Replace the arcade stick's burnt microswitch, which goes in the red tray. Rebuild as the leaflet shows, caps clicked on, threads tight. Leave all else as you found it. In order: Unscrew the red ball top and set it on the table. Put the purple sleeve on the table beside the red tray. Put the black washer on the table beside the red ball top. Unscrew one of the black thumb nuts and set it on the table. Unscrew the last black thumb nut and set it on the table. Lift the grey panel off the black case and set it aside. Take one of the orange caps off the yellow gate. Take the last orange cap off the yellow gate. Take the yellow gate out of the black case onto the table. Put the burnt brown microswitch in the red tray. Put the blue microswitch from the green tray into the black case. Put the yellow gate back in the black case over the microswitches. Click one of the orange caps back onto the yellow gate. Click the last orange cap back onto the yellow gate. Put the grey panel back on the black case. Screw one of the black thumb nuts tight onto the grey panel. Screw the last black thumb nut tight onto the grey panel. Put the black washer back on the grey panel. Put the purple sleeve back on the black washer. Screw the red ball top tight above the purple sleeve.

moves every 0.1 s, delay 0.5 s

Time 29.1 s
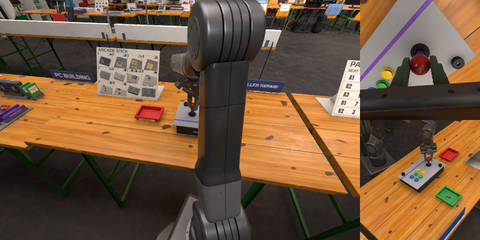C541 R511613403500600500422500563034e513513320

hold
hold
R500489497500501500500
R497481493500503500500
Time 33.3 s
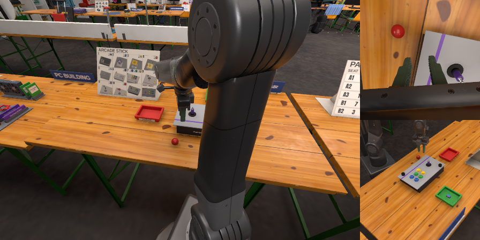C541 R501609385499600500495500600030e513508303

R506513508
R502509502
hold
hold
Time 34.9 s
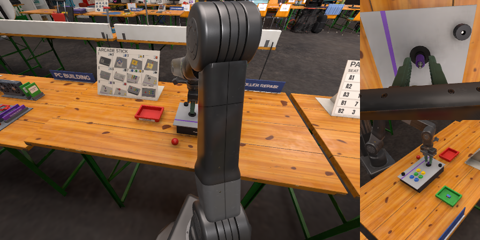C541 R511619403500600500514500599030e512514322

hold
hold
hold
hold
R501488499
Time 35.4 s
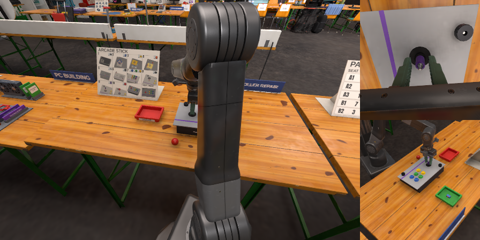C541 R511619403500600500514500599019e512514322

R500477499
R500471498
R497473497
R487481495
R474491492
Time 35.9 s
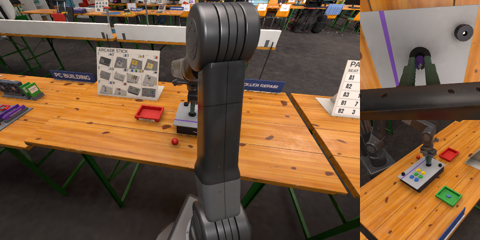C541 R511617403500600500514500599015e513514321

R462501489
R455508486
R453512485
R454514485
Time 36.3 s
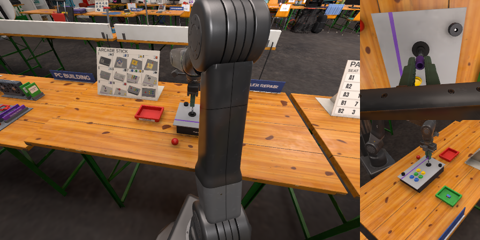C541 R508607402500600500514500599015e513512317

R459519487
R468524489
R479528493
R488530496
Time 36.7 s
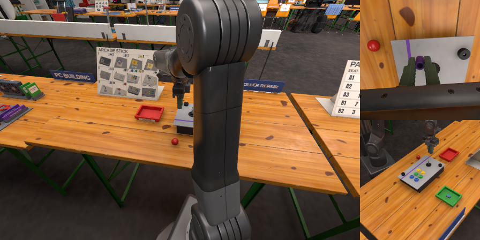C541 R490609397501600500514500599015e507512314

R495531498
R499529499
R501522499
R501515499
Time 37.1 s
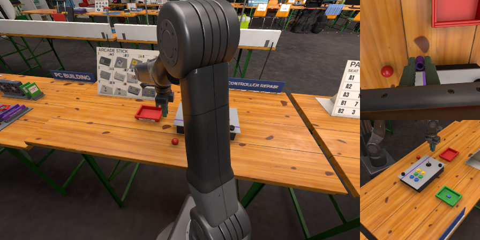C541 R476620392501600500514500599015e501514317

R501512499
R500510499500500500515
R500506499
hold
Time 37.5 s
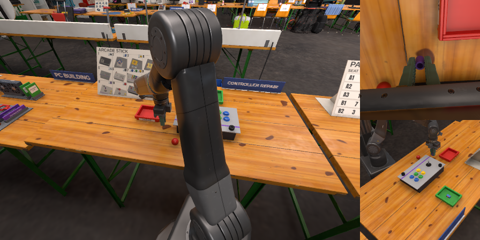C541 R474632392500600500514500599015e497517322

R501499499
hold
hold
hold
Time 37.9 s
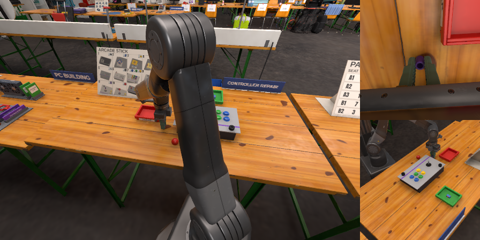C541 R474636392500600500514500599029e496518324

R501488499
R501476499
R502467500
R505463501500500500506
R516461504
R527462507
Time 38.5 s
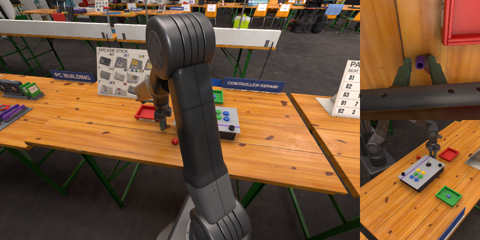C541 R474635392500600500514500599030e496517323

R538470510
R544478512
R547482513
R547485513
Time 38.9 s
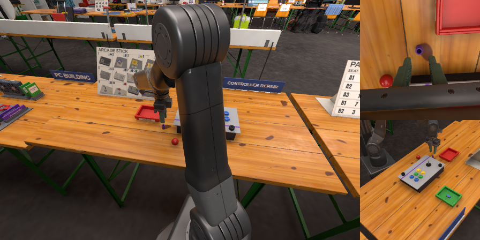C541 R477619393500600500514500599030e502513316

R543489512
R536495509
R523505505
R512513502
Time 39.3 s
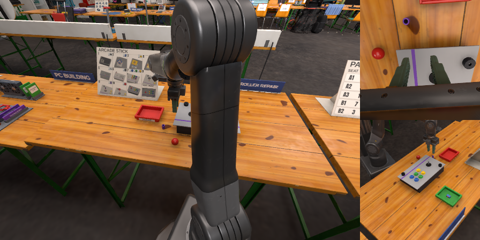C541 R495608398500600500514500599036e509512315

R504511500
hold
hold
hold
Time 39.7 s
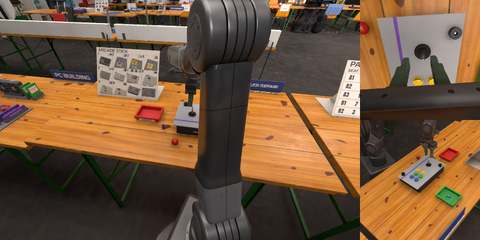C541 R510607402500600500514500599036e513512317

R501510500
R501520500
R500523499
R500520499
R500517499
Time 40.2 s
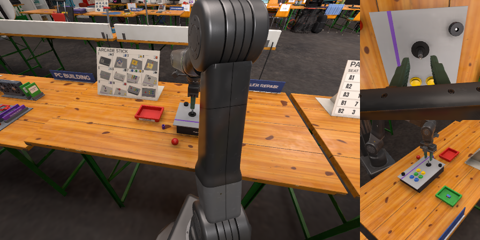C541 R511609403500600500514500599036e513513318

R501513499
R501506499
hold
hold
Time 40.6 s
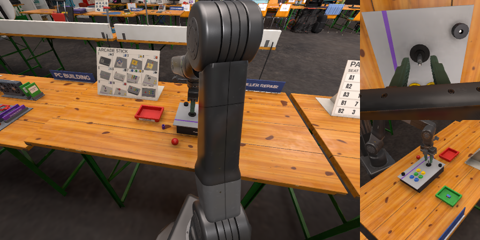C541 R511618403500600500514500599036e512514322

R500499499500500500477
hold
hold
hold
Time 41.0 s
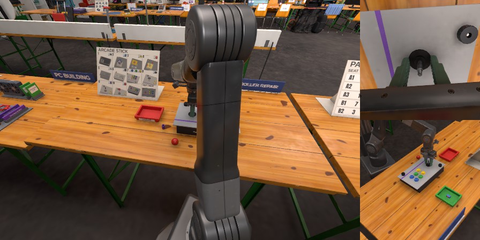C541 R511622403500600500514500599036e512515324

hold
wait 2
R501500499500500500491
hold
hold
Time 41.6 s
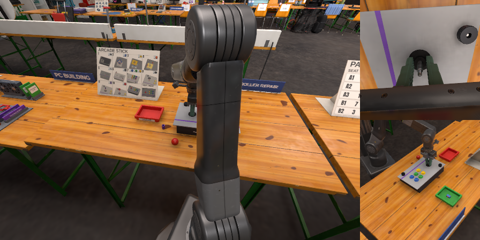C541 R511622403500600500514500599021e512515324

R500488499
R500476499
R500469498
R501470497
R500475490
R500483481
R499493466
R499501455
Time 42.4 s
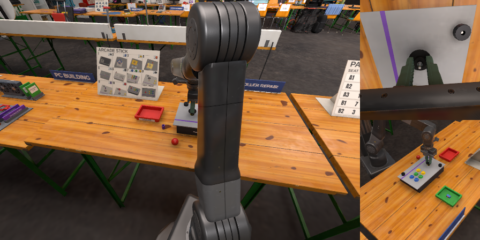C541 R511614403500600500514500599021e513513320

R498508449
R498514448
R499520453
R499525461
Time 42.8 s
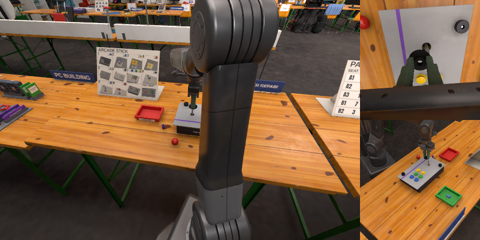C541 R511607395500600500514500599021e514510310

R499530474
R500532485
R500533493
R500531497
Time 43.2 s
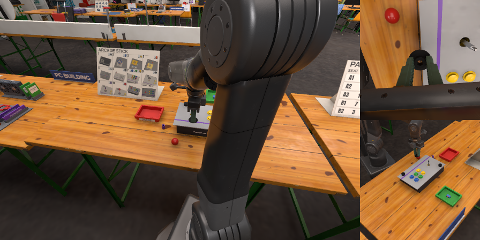C541 R510613373500600500514500599021e517506295

R500524499
R501516500
R501512499
R500511499501500500515
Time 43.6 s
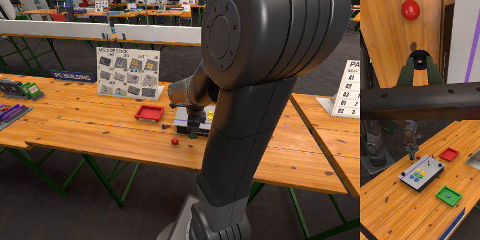C541 R510627366500600500514500599021e516507297

R500507500
hold
hold
hold
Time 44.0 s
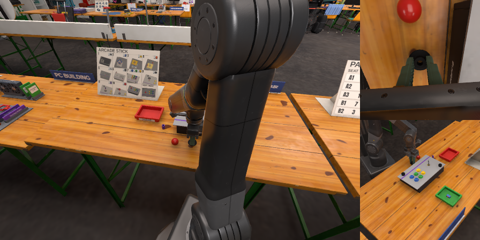C541 R510635365500600500514500599021e514508304

hold
hold
hold
hold
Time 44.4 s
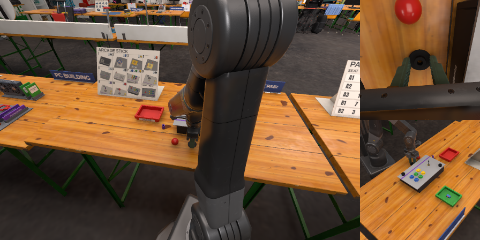C541 R510637365500600501514499599036e513508305

hold
hold
R500500500
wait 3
R501488500
R501475500
R501463501
R500457505500503501505
R499462511499515501500
R498471516499528500500
R498480520500539500500
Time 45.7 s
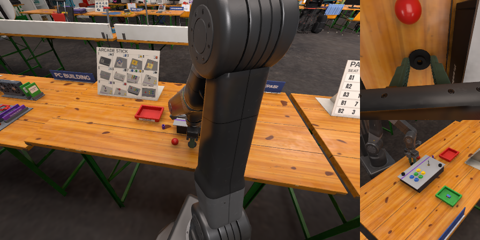C541 R510634366500600501514499599036e515507300

R498486522500545500505
R498490524499547500497
R498491526500547500500
R498492527500547500500
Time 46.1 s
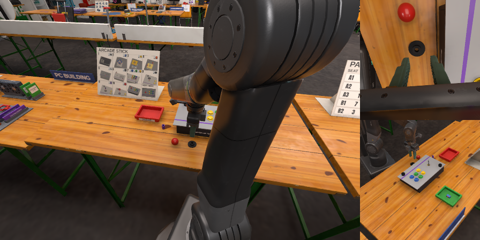C541 R509617369499600500530500596036e517506294

R498493527500548500500
R498495527500548500500
R498495527501547500500
R498496527501547500500
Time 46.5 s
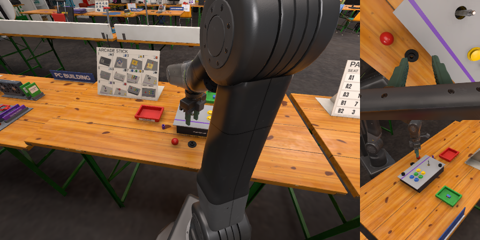C541 R508611379500600500583500556041e516507300

R498497526500548500500
R497498526500548501500
R497498526501547500500
R498498526501547500500
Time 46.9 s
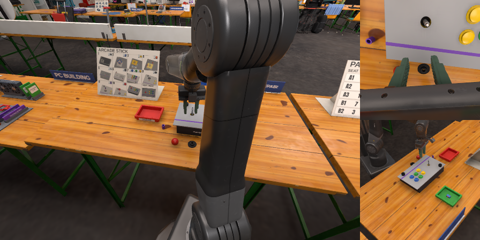C541 R507608391500600500599500487038e513510310

R498499526500548500500
R498499526500548500500
R498500525501547500500
R498502522501545500500
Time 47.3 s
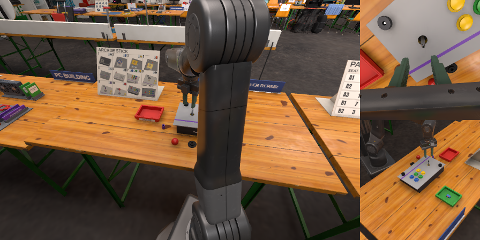C541 R506607403500600500565500424038e511513319

R499505517501540500500
R499512512501524500500
R500516507500509501500
R500511503
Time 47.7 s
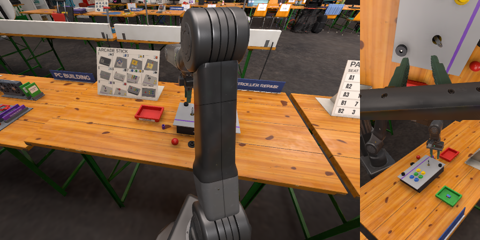C541 R505607415500600499499499400038e509518329

hold
R500499498501499500500
hold
hold
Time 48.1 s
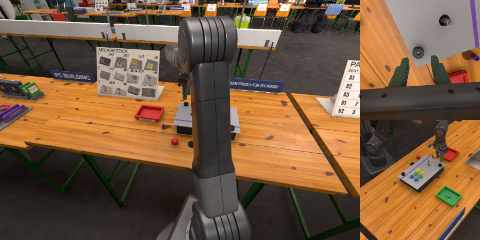C541 R504611422500600500453500412038e508522336

hold
hold
hold
R500498498
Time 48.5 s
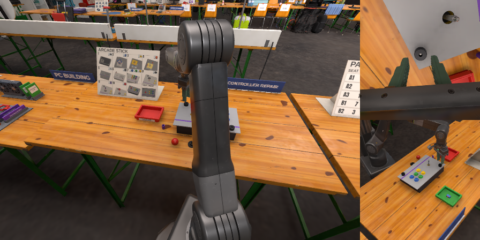C541 R504613423500600500453500412038e508522336

hold
R501499498
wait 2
R500507498
R500515498
R500517499
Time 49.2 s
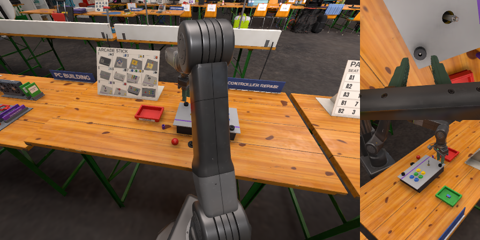C541 R504613423500600500453500412038e508522336

R501514499
R501510499
R501508498
R500505498
hold
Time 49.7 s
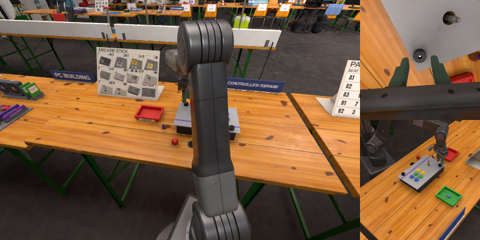C541 R504618423500600500453500412038e508523338

hold
R501499499500500500477
hold
hold
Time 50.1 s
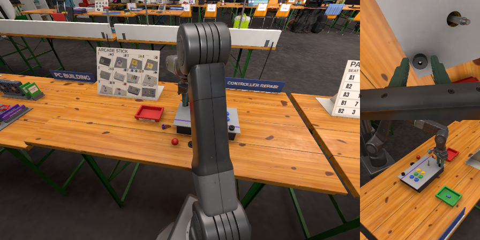C541 R504622423500600500453500412038e508524339

R500499499
hold
hold
R500499499500478500500
R500499499500456500500
